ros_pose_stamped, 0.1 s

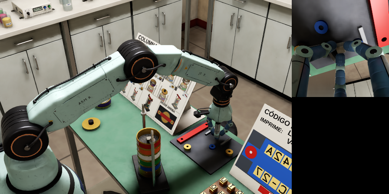R 636 -168 46, 1 -1 -100, 82 57 0, 15, tips 0 -16 147, 13 7 147, -14 8 147. Base. Camera -131 -763 922, 47 65 -59, 79 -61 -4
pose: {position: {x: 0.6364, y: -0.1683, z: 0.0456}, orientation: {x: 0.464, y: 0.886, z: -0.001, w: 0.005}}
gripper: {position: 0.0154}
thumb: {thumb_x: 0.0000, thumb_y: -0.0163, thumb_z: 0.1467}
index: {index_x: 0.0134, index_y: 0.0071, index_z: 0.1467}
middle: {middle_x: -0.0136, middle_y: 0.0077, middle_z: 0.1468}
base: {forward: 0.0000, left: 0.0000, turn_left: 0.000}

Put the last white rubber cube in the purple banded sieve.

pose: {position: {x: 0.6357, y: -0.1684, z: 0.0669}, orientation: {x: 0.464, y: 0.886, z: -0.001, w: 0.004}}
gripper: {position: 0.0000}
thumb: {thumb_x: 0.0000, thumb_y: -0.0119, thumb_z: 0.1448}
index: {index_x: 0.0091, index_y: 0.0044, index_z: 0.1447}
middle: {middle_x: -0.0082, middle_y: 0.0040, middle_z: 0.1441}
base: {forward: -0.0001, left: 0.0001, turn_left: 0.000}
